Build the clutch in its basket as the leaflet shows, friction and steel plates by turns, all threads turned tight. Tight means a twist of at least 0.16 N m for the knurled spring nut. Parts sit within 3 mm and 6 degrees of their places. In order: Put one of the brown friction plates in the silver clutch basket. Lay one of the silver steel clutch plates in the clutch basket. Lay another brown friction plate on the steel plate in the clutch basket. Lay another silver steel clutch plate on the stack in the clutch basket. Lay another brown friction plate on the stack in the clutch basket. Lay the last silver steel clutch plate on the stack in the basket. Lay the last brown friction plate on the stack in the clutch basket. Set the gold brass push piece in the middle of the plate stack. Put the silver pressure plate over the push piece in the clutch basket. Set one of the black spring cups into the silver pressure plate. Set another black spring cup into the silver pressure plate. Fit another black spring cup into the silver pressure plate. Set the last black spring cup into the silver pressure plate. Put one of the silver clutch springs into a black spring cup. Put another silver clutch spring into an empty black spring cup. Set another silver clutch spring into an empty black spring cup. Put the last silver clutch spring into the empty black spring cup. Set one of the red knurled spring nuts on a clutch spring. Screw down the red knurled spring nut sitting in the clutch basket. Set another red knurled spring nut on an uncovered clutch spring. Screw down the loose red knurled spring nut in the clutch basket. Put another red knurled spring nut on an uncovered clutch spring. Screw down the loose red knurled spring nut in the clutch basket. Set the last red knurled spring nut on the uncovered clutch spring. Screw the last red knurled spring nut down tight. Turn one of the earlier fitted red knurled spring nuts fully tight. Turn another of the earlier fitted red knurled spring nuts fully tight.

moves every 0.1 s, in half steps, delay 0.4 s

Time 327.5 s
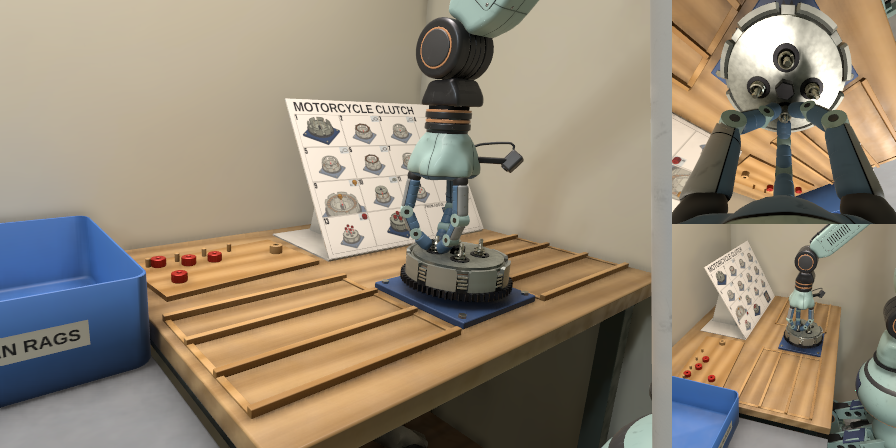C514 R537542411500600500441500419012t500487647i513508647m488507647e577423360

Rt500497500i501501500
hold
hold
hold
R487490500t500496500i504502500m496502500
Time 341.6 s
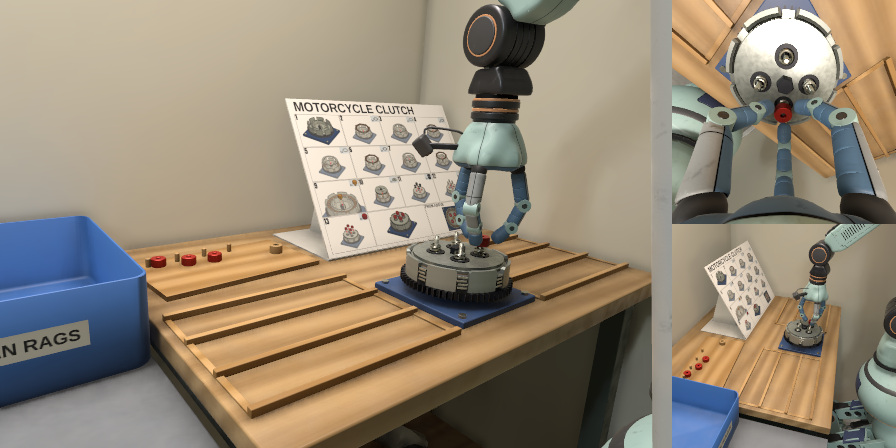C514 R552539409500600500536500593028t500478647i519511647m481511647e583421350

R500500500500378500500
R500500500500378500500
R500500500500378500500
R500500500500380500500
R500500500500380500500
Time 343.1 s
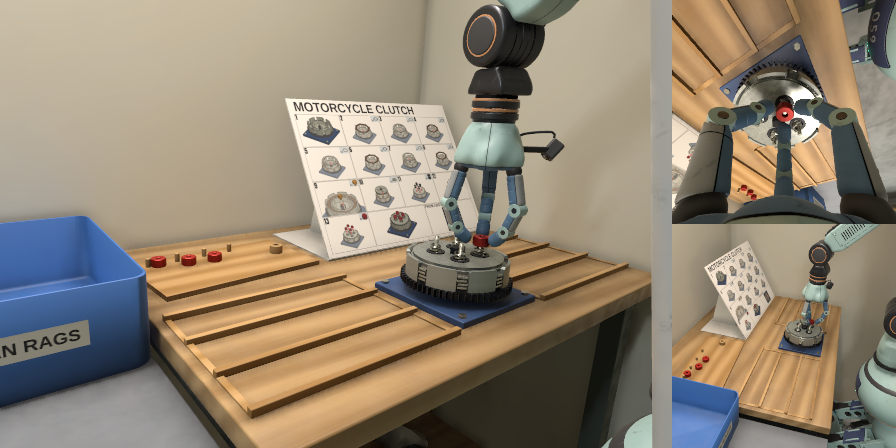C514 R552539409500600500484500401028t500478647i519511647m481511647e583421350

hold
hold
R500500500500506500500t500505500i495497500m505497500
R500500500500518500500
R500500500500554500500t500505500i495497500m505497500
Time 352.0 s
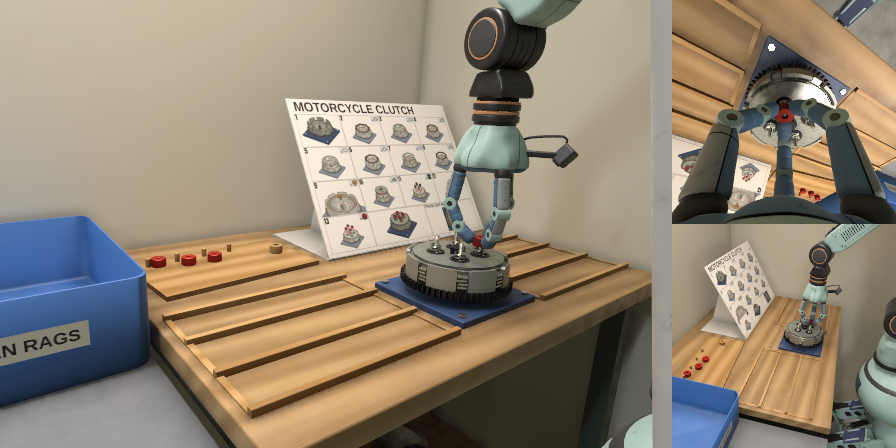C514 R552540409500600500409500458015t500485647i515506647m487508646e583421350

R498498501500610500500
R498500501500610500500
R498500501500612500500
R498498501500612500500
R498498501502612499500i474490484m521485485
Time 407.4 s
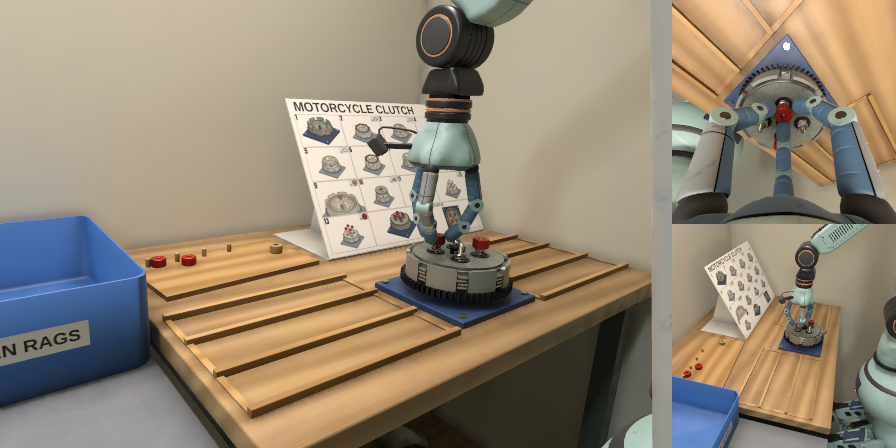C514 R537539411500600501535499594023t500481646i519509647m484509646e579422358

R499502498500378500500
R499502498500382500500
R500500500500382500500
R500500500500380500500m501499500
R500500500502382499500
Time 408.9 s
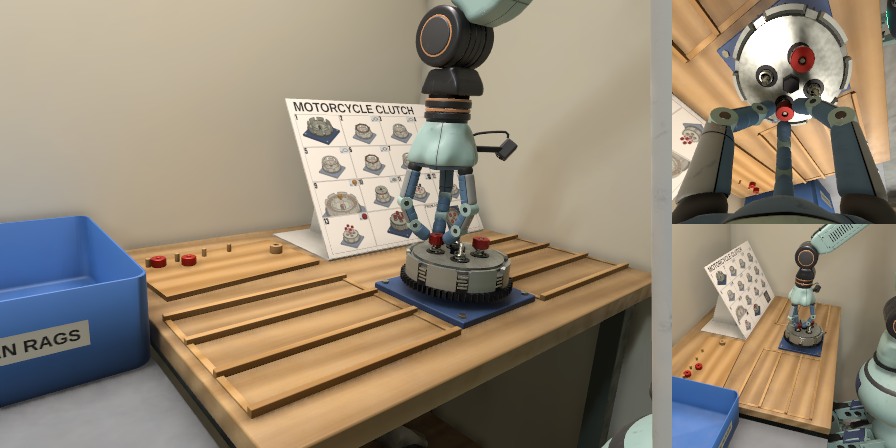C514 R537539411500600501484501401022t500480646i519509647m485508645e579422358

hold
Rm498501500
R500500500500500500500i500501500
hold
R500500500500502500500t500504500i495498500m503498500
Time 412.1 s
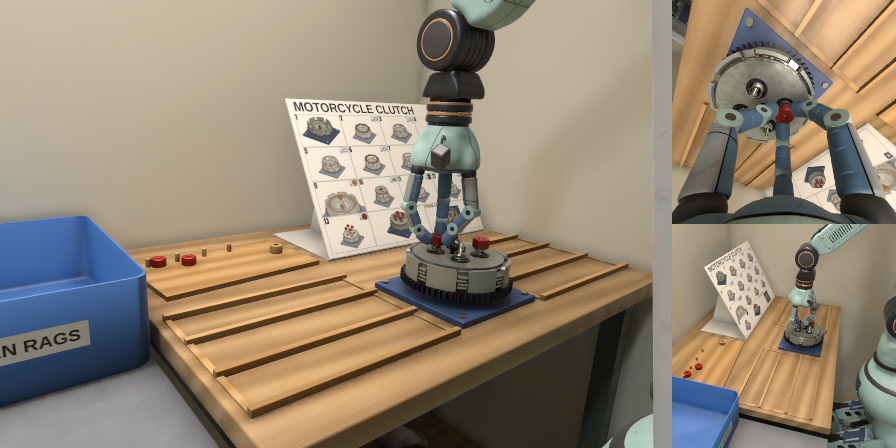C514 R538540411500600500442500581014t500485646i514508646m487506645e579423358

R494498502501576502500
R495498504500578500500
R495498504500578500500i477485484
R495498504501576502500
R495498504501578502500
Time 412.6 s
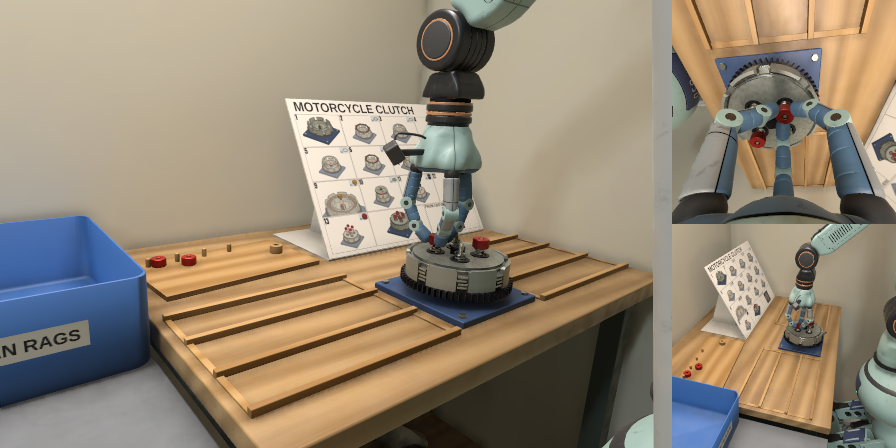C514 R538540410500600500510500600014t500485646i514508646m487506645e579423358

R495498504500578500500
R495498504500578500500
R497498505501578502500m524494486
R498498504501578502500
R498498504500578500500
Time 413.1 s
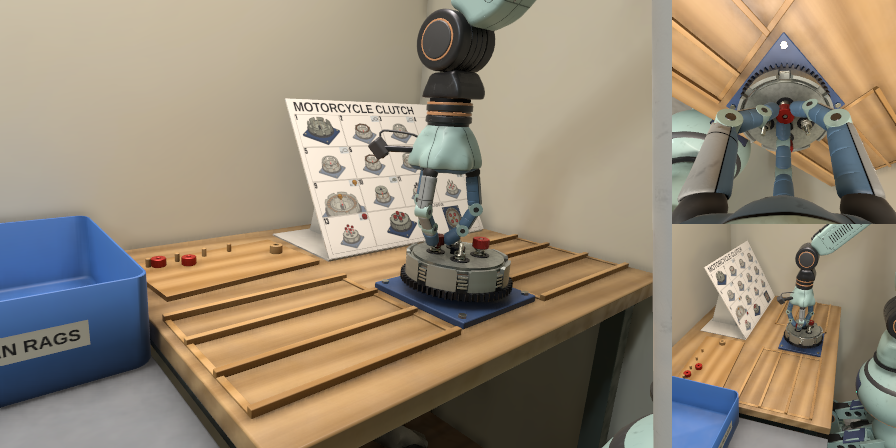C514 R537540410500600500568500573014t500485646i514508646m487506645e579423358

R498498504500576500500
R498498504500578500500
R498498504500578500500
R500498503500578500500
R501498504502568499500m521490487
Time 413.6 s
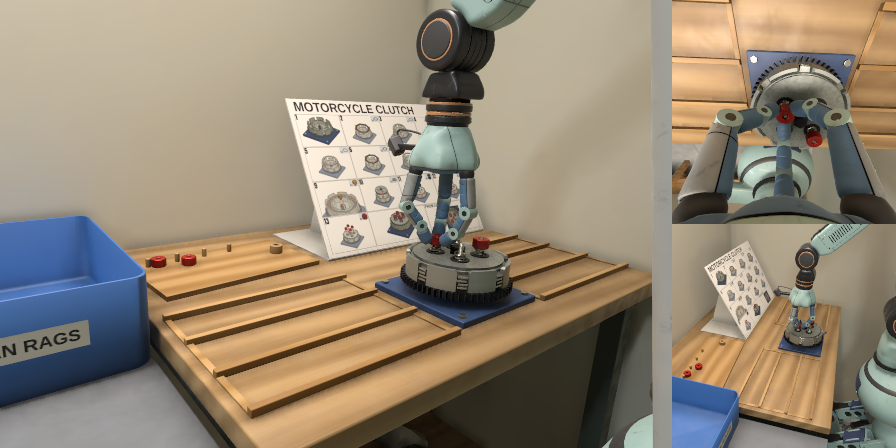C514 R537540410500600500600500502014t500486646i515507646m488508645e578423359

R501498502502542499500i473490484m519486486
R501498502i473493485m518484487
Ri472494485m517483487
hold
Rt500512494i480495490m514488491
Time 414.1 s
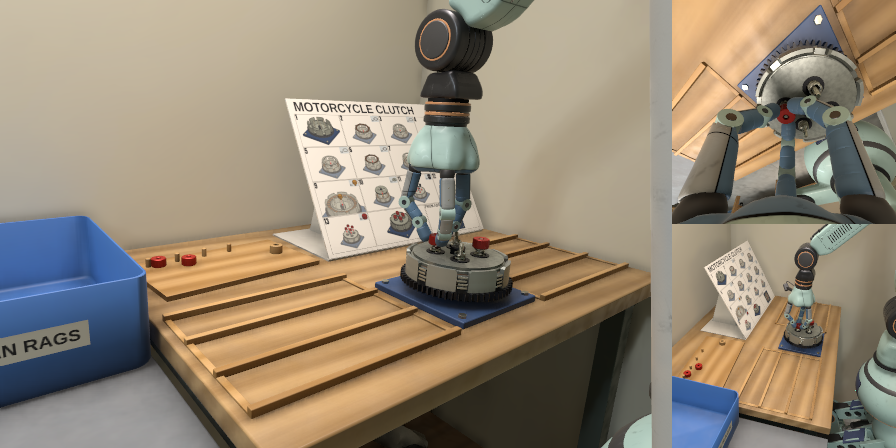C514 R537540411500600500580500440014t500487645i517502646m491513645e578423359

R501500502500494500500t500504499i494498498m505496498
R501498502500478500500t500499500i501500500m500501500
R500496500500438500500t500497500i503501500m498502500
R500496500500400500500t500497499i503501499m498502499
R500496500500382500500
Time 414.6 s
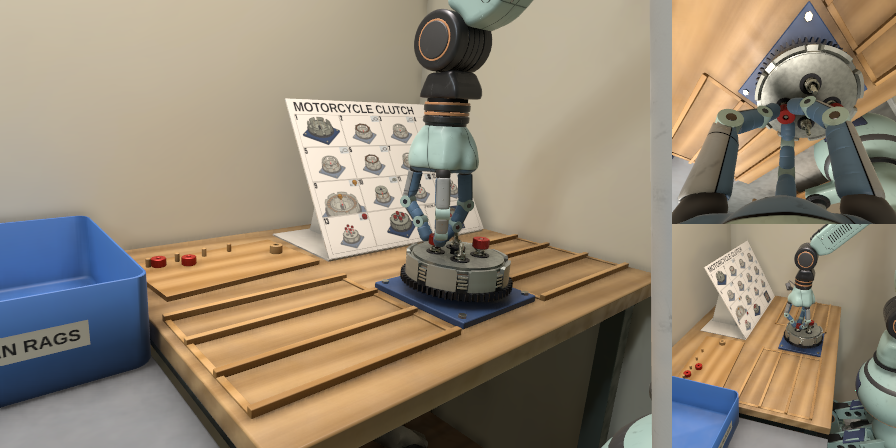C514 R537540411500600500578500438014t500487645i516504646m490512646e578423359

R500498500500380500500m500501499
R500500500500380500500t500499500i501500500
R500500500498378501500
R500500500498378501500
R501500502500382500500i501501500
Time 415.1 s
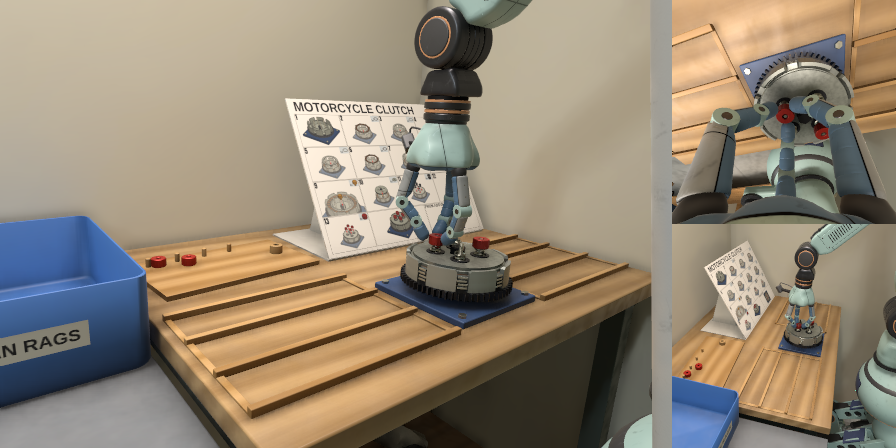C514 R537539411500600501600500509022t500483645i519505646m486514646e579422358

R500500500500380500500t500498501i500503501m498498501
R500500500500380500500i499504501m497497501
R500500500500380500500t500498501
R500500500500382500500
R500500500500380500500i499501500m499499500
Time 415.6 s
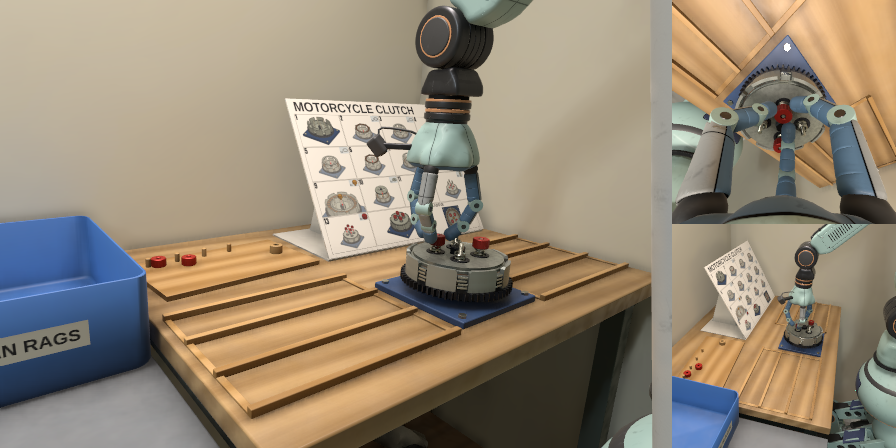C514 R537539411500600500536500593024t500482645i520505646m486515645e579422358

R500500500500380500500t500499500i499501500
R500500500500380500500
R500500500500380500500
R500500500500380500500i500501500m499499500
R500500500500380500500
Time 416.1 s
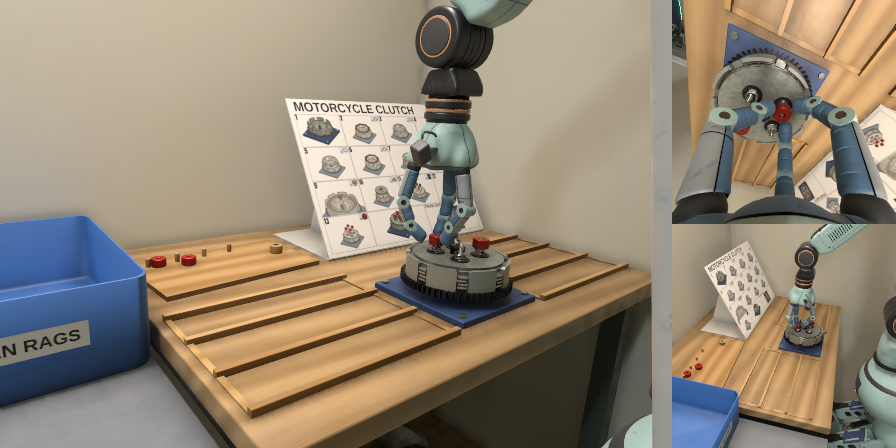C514 R537539411500600500432500573025t500480647i519509647m483512646e579422358

R500500500500380500500
R500500500500380500500
R500500500500380500500
R500500500501380502500
R500500500501380502500
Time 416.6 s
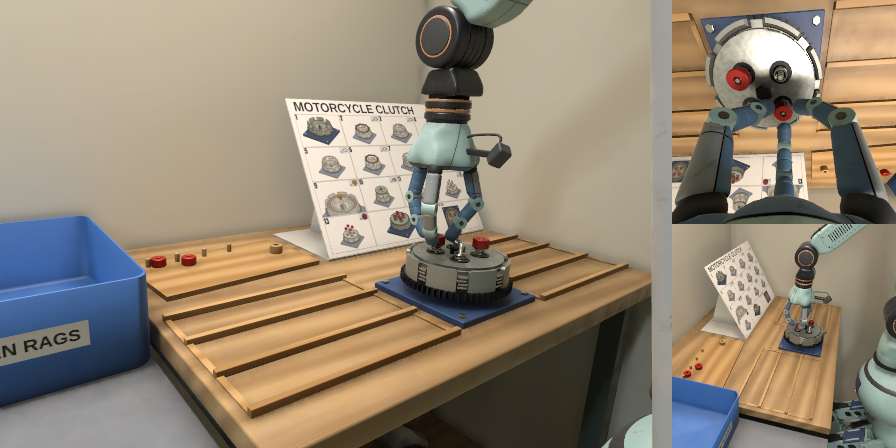C514 R537539411500600500405500470026t500479646i519510647m482511646e579422358

R500502500502382499500
R500504500502380499500
R500504500500392500500
R500504500500434500500
R500502500500476500500
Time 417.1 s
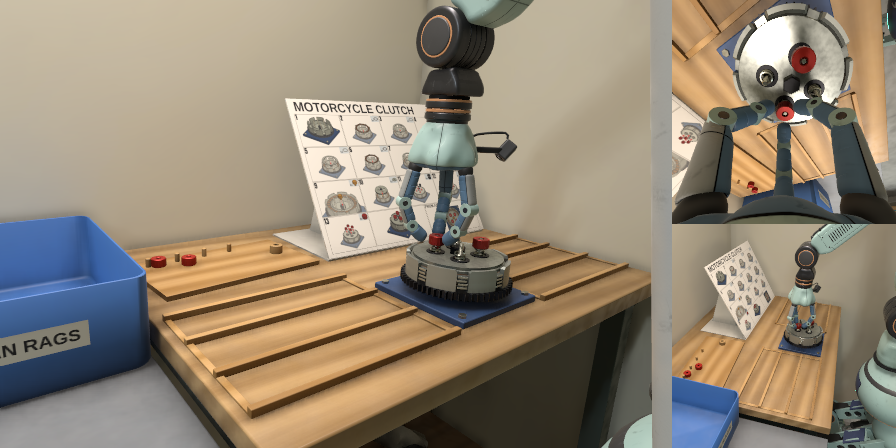C514 R537539411499600500484500401026t500479646i519511647m482510646e579422358

hold
hold
hold
hold
hold
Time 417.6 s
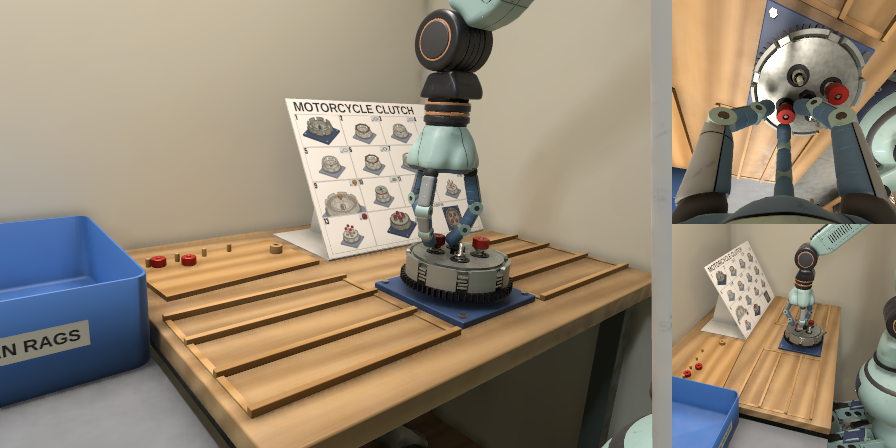C514 R537540411500600500546500411026t500479646i519511647m482510646e578423359

R502502499
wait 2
Rt500501500i498499500m501500500
R500500500500506500500t500505500i495497500m504498500
R500500500500516500500
R500500500500540500500t500505500i495497499m504498500
R500500500500564500500t500499500i499500499m504498500
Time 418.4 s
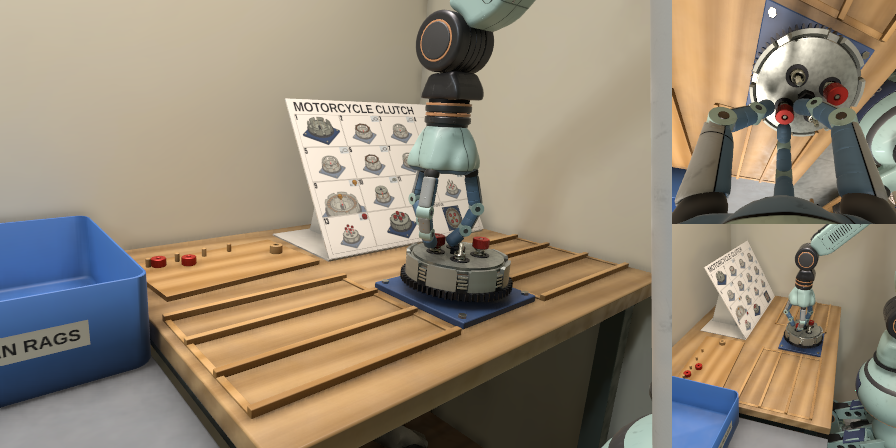C514 R537540411500600500545500411026t500479646i518511647m482510646e578423359

R500500500500574500500t500501500i497499499m500499500
R498500501500578500500t500508496i488495494m508494495
R498500501500578500500t500515493i480489489m517489489
R498500501500578500500t500519489i474486483m523485483
R500498500500578500500t500518490m522486485
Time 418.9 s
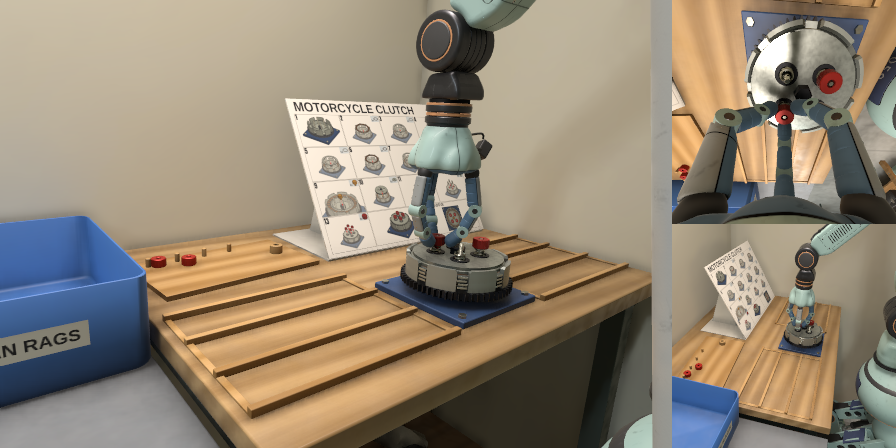C514 R537540411500600500504500400019t500482647i516508647m486509647e578423359

R500498500500578500500t500516492i478488486m519487488
R500498500500578500500t500515493i480489488m517488490
R498498501500578500500t500516492i478488486m518487488
R498498501500578500500t500518490i476486484m521486485
R500498500500576500500m520486485
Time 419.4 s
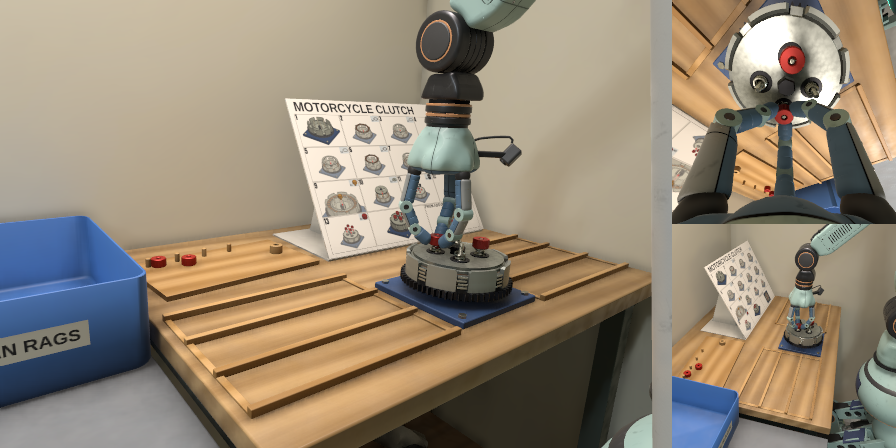C514 R537541411500600500437500423015t500485646i514508646m488509646e578423359

R500498500500578500500t500519490i476487484
R500498500500578500500t500516492i479489487m517487489
R500498500500578500500t500514493i482490489m514489491
R500498500500578500500t500513493i483491490m513490491
R500500500500578500500
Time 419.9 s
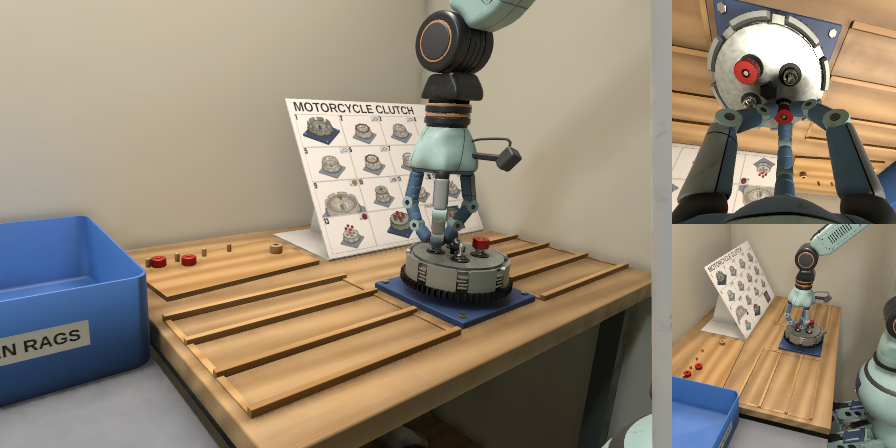C514 R537541411500600500401500484015t500484646i514507646m488509646e578423359

R499500498500578500500t500515493i482490489m515489490
R499498498501578502500t500514493i483490490m514490491
R500498500501576502500i482490489m515489490
R500498500500578500500t500517491i480488487m518488488
R497498500498578501500t500515492i482489489m516489490
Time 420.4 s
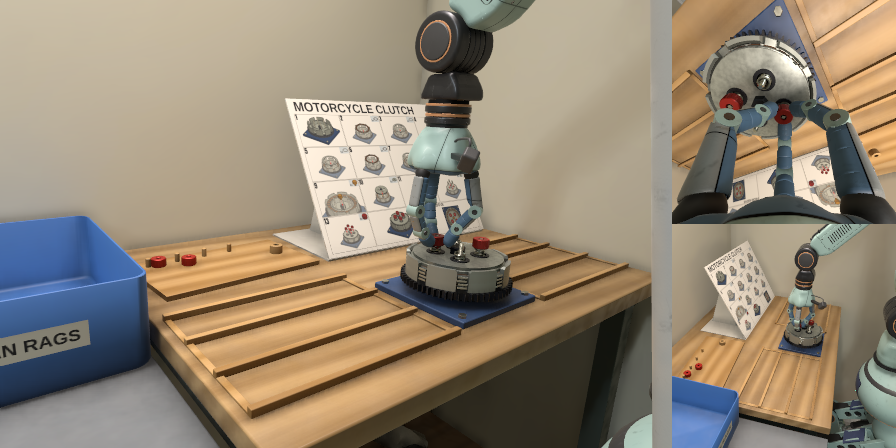C514 R537541411500600500416500554015t500484646i514507646m487508646e578423359

R497498500498578501500t500514493i484490490m514490491
R499498498500578500500t500515493i483490490m516489491
R499500498500578500500t500517491i481489487m518488488
R499498498500578500500t500518490i478487485m520486486
R497498500500578500500t500519490m521485485
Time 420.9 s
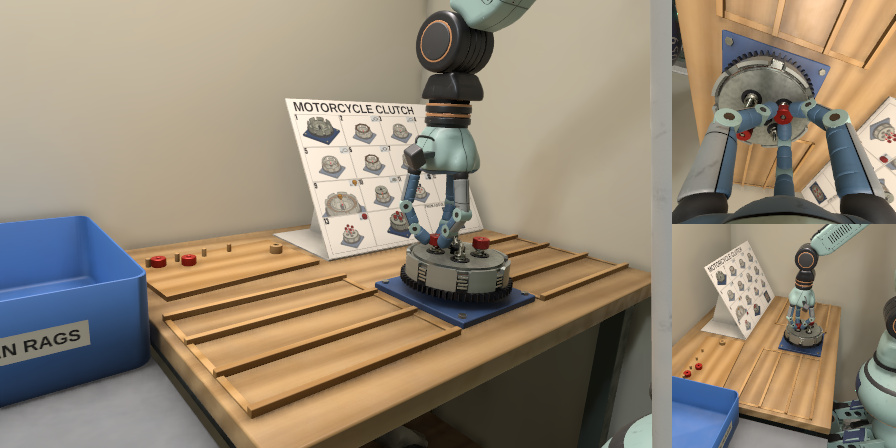C514 R537541411500600500472500596015t500484646i513507646m487508646e578423359

R497500500500578500500i477486484
R497498500500578500500
R497498500500578500500
R497498500501578502500
R497498500501578502500
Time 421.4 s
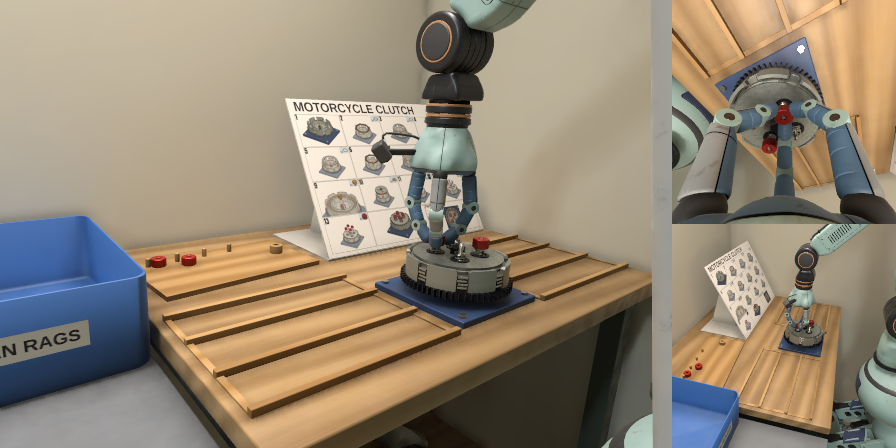C514 R537541411500600500536500593015t500484646i513507646m487509646e578423359

R498498501500578500500
R497498503500578500500i475489484m519483486
R497498503500580500500
R497498503500578500500
R498498504500578500500i473490484m517482487
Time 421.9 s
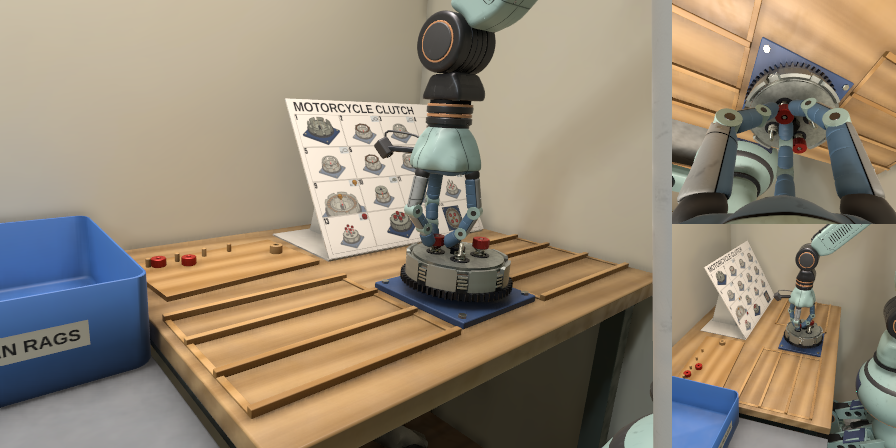C514 R537541410500600500592500540015t500485646i515505646m489510646e578423359

R498500504500576500500
R498500501500558500500t500515492i476496487m514482488
R500498500500536500500t500513493i479500490m510481490
R500498500502528499500t500514492i476500488m512477488
R500500500502526499500t500516491i473500486m513475486
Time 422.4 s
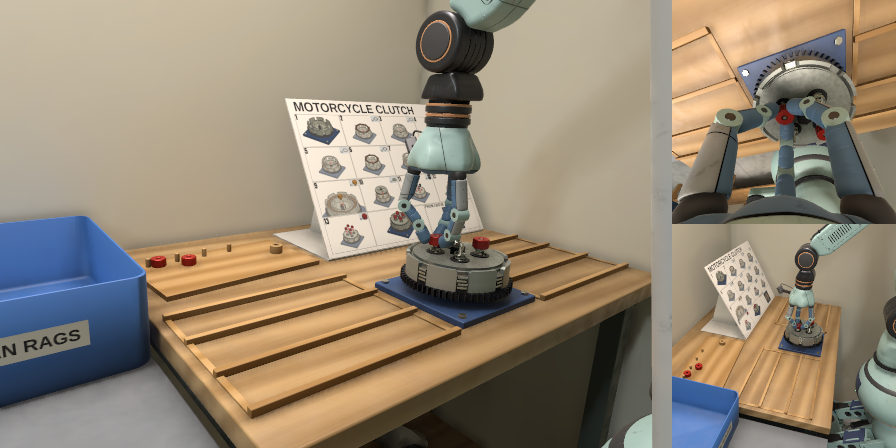C514 R537541411500600500595500469014t500486646i515502646m489512646e578423359

R499500498500526500500t500517490i472500485m515474484
R499498498500524500500i472501485m513474485
R500498500500516500500i472502485m513473485
hold
Ri471503486m512472485
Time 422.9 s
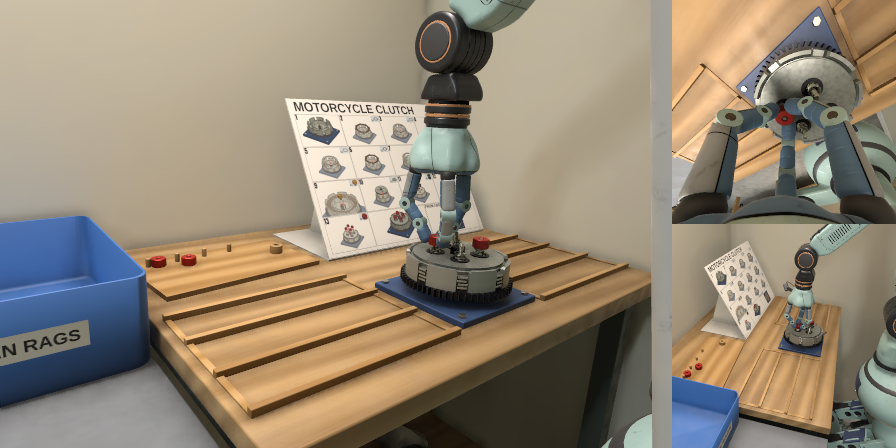C514 R537541411500600500582500443014t500486645i515501646m490513646e578423359

hold
R500500500500500500500i471504486m512471485
hold
Rt501517491i471505486m513471484
hold
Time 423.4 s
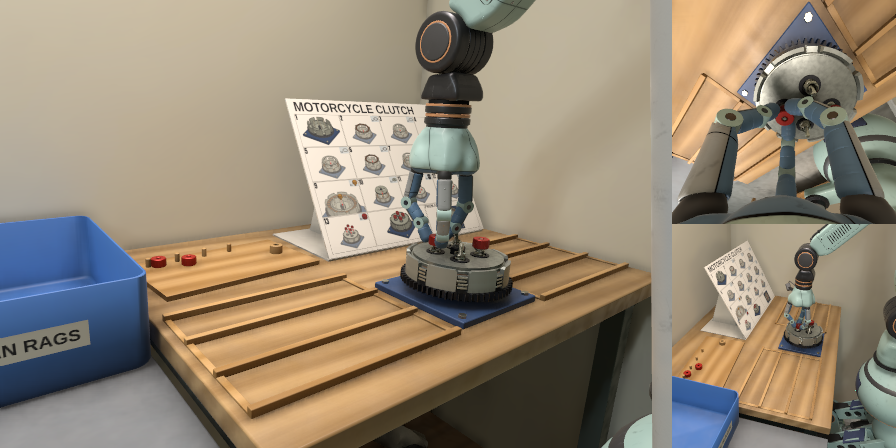C514 R537541411500600500579500438014t500486645i514502646m489512646e578423359

hold
R499500496t500509496i485497493m512487492
R498498494t500501500i499498500m503501500
R498494494t500498500i503499500m501503500
R498492494t500496500i503502500m498504500
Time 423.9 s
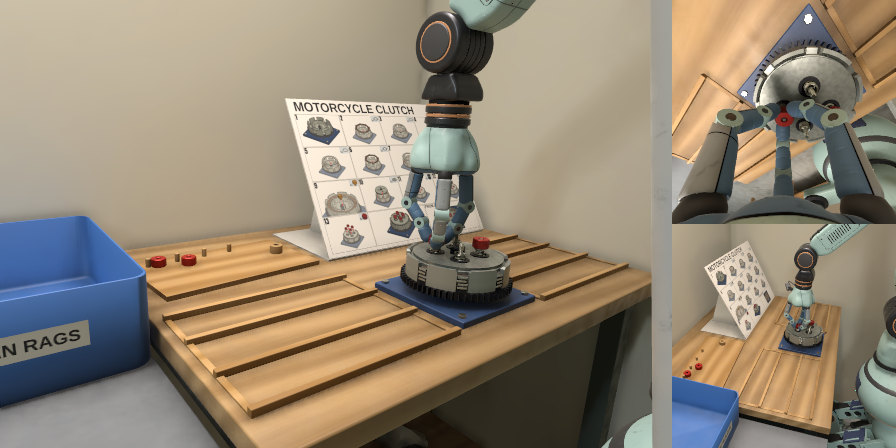C514 R537541411500600500579500438014t500487645i512506646m483507647e578423359

R499494496t500496499i502502499m497503499
Rm497502500
Ri500501499
hold
R498496501t500498500i502504499m498500500
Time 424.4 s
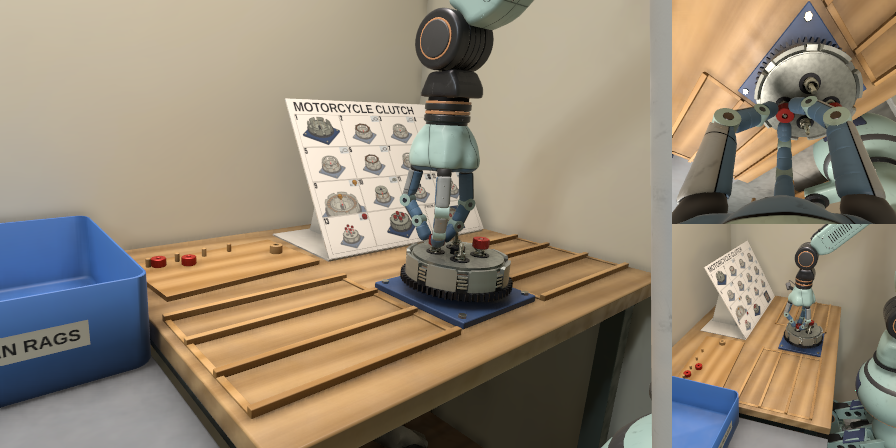C514 R537540410500600500578500438022t500482646i518506647m483511647e579422358

R493482501500498500500t500497501i502504500
R481468503500494500500t500497501i502504501
R455468509500482500500
R428476514500470500500t500498501
R402490518500460500500i500501500
R388498520498456501500t500499500
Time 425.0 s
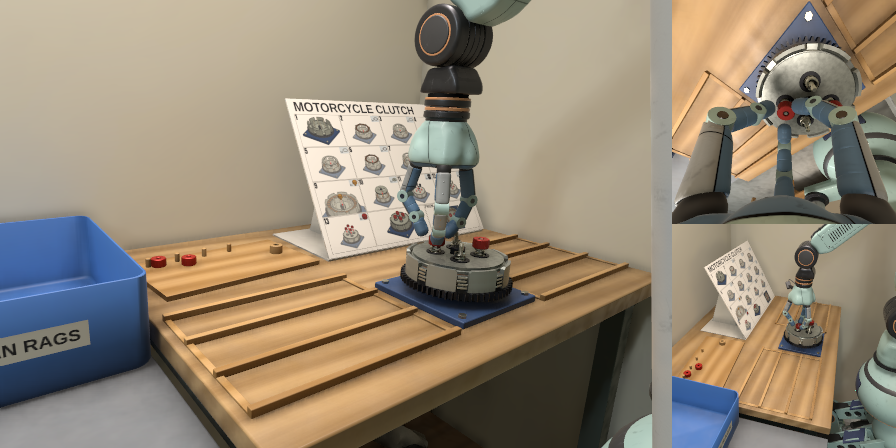C514 R536537411500600500579500439028t500479646i520509646m480512647e580422357

R384506521498452501500
R385510522500450500500
R386514521501446502500
R384518521500444503500
R385520520500444503500
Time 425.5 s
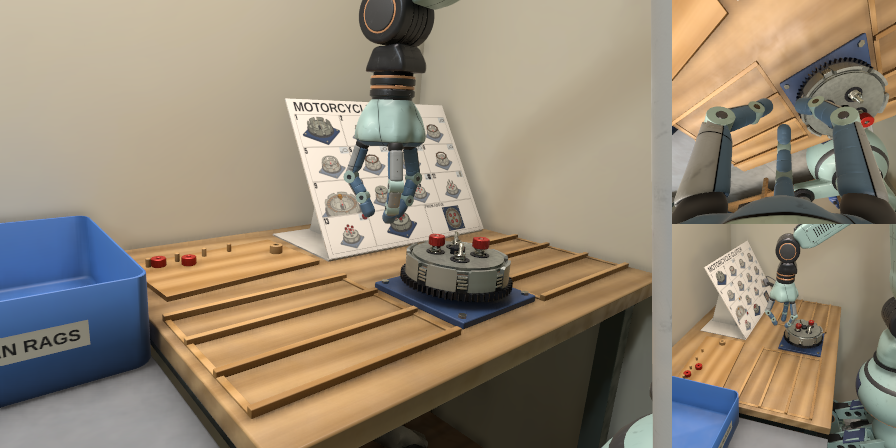C514 R513533415500600500594499467031t500477647i520511647m480512647e567427368

R386522521500446503500
R386524521500446503500
R386524521500448503500
R386526521500448503500
R393528520501452502500
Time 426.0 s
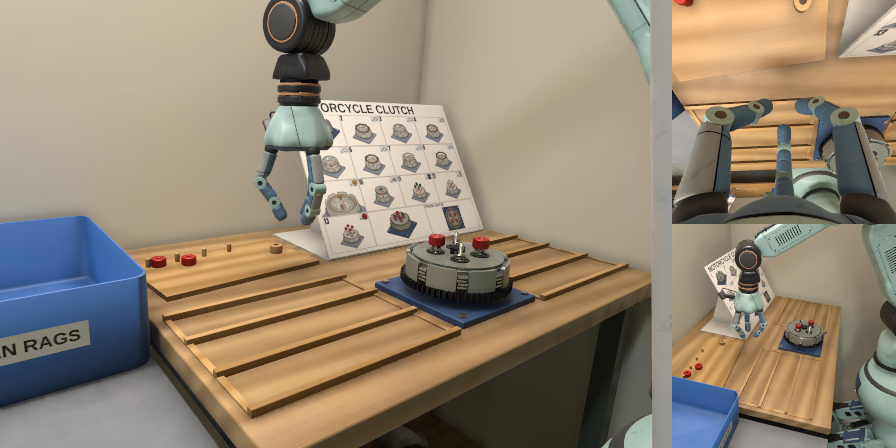C514 R482537420501600500598499517031t500477646i520511647m480512647e545439380

R416526516501456502500
R442520513500460503500
R465514509500470503500
R480510504501482502500
R491504502501492502500
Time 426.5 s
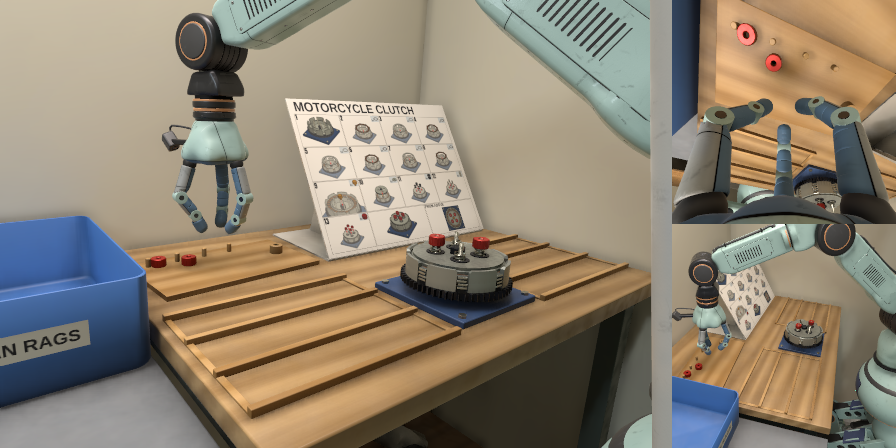C514 R452543426501600500580499560031t500477646i520511647m480512647e524461386

hold
hold
R500502500
hold
hold
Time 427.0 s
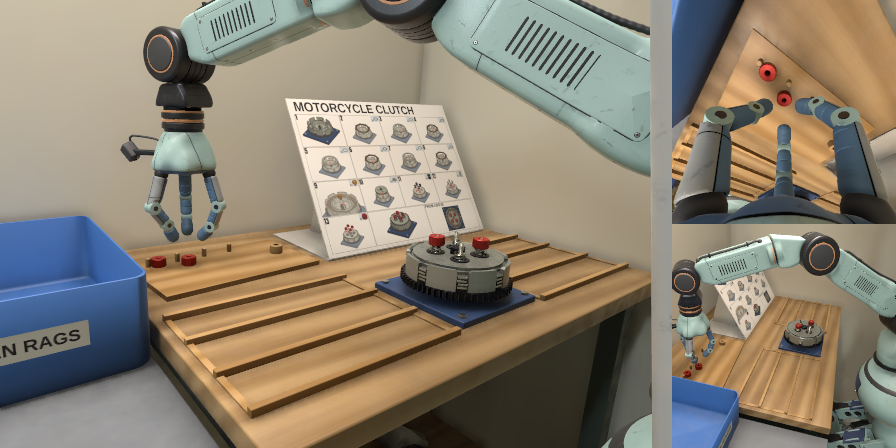C514 R445546427500600500566500575031t500477646i520511647m480512647e520467387

R500514500
R502528499499500498500
R502542499
R500544500
R500532500
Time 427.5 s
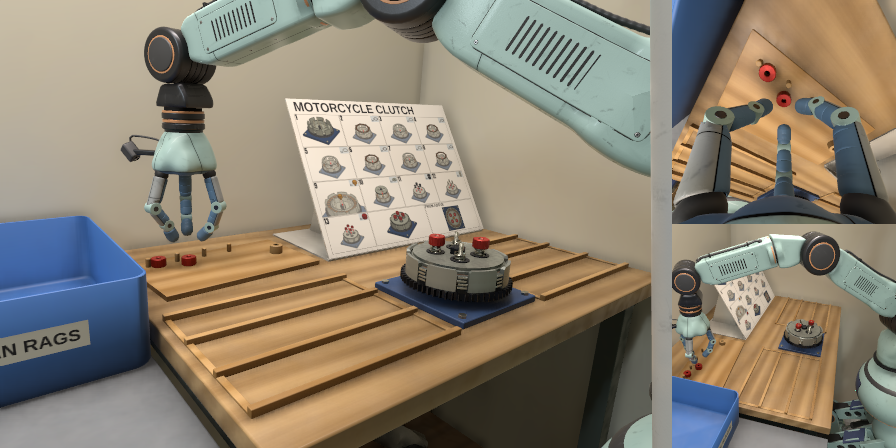C514 R445546427500600500567500575031t500477646i520511647m480512647e520467387

R500520500
R500510500
hold
hold
Rt500504500i496498500m504498500
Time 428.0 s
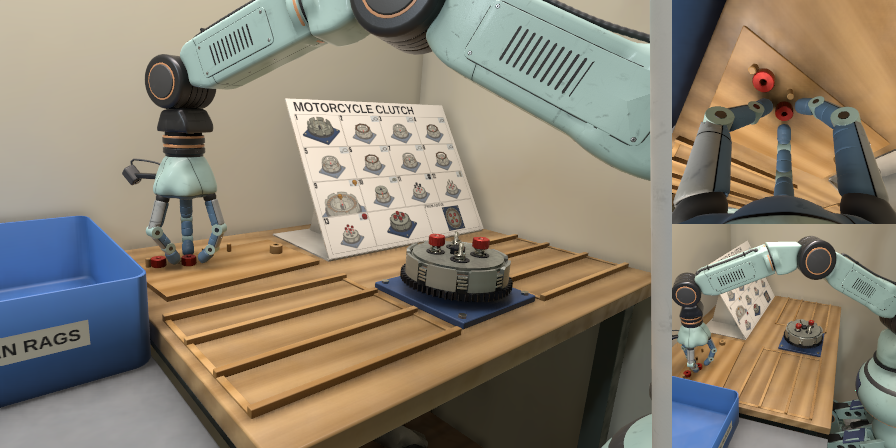C514 R445555427501600499567500575031t500477646i520511647m480512647e518470388

hold
Rt500504500m504497500
Rt500505500i496498500m504497500
Ri496498500m504497500
Rt500504500m504498500
Rt500501500i499500500m501500500
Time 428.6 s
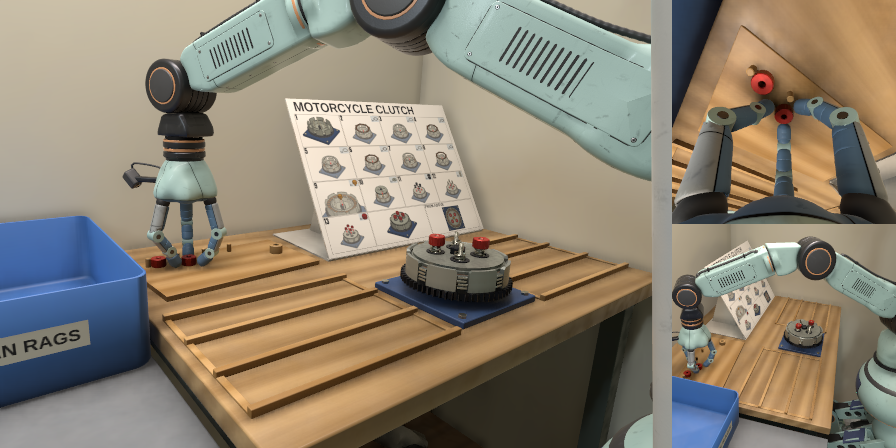C514 R445556427500600500567500575025t500480646i518510646m482510647e518470388

Rt500503499i496498498m505497498
Rt500506496i492495495m509495495
Rt500508496i489494494m511493494
Rt500508496
Rm510494495
hold
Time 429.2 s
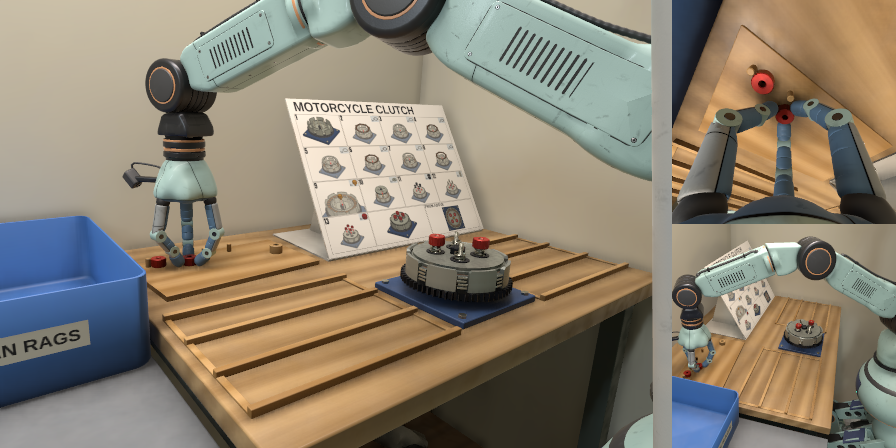C514 R445556427500600500567500575018t500483647i515509647m485509647e518470388

hold
R509486498501498502500
R520472496501492502500
R535468491500470500500
R548472488500444500500
R562474486500428500500
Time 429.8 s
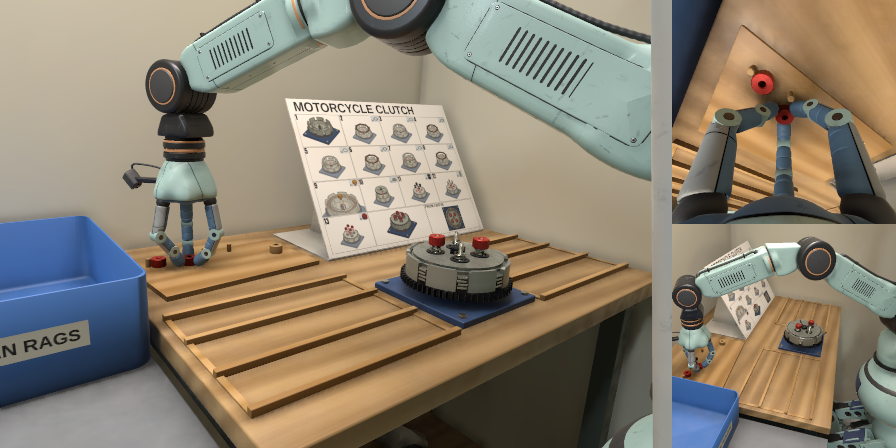C514 R446555427500600500566500575016t500484646i514508646m486508646e519469388

R572476483500422500500
R578478480499416498500
R578478480499410498500
R578480480500406500500
R578482480500404500500
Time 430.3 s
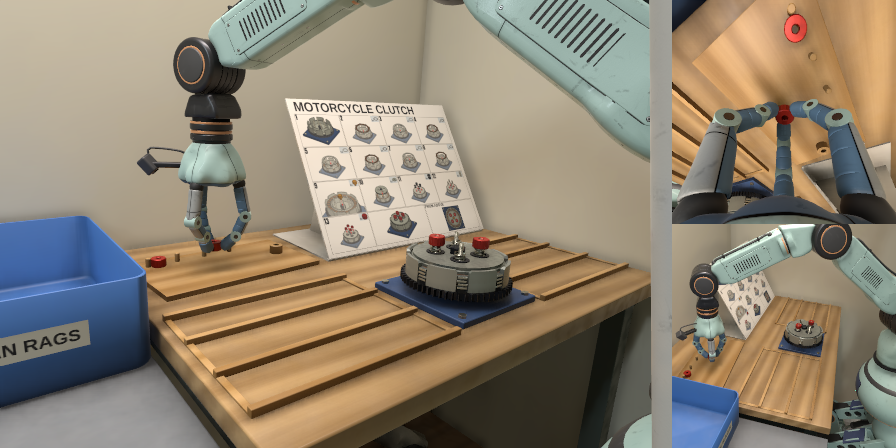C514 R458549424500600500529500596016t500484646i514508646m486508646e527457385

R578484480499400498500
R577484482500396497500
R577484482500396497500
R578484480499394498500
R578486480499392498500
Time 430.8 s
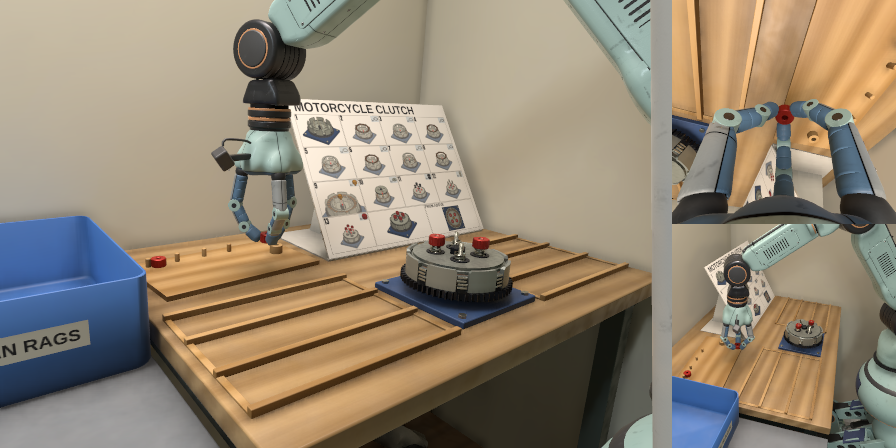C514 R481543418499600500438499579016t500484646i514508646m486508646e546439379

R578486480499392498500
R578486480499394498500
R578488480500396500500
R580488479500396500500
R578488480500398497500
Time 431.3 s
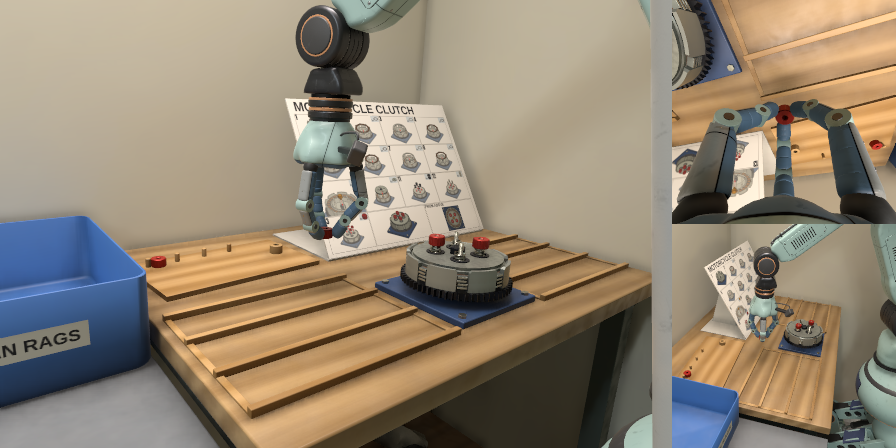C514 R503539413500600500400500491016t500484646i514508646m486508646e561429371

R578490480500402497500
R580490479499404498500
R581490481500410500500i491494495m511496495
R577492482500414500500
R559496486500420497500
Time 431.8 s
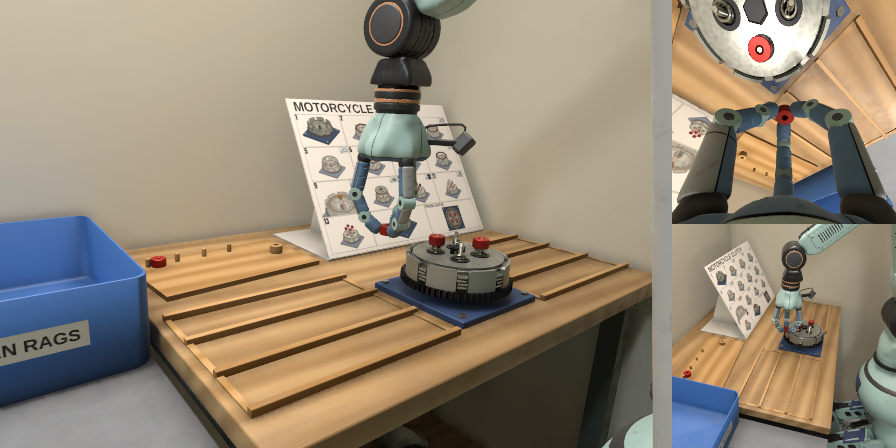C514 R524536407500600500449500414016t500484646i514508646m486508646e576423361

R541500489500428497500
R525502495500446500500i489496495m510494495
R514502498500466500500
R506502498499484498500
hold
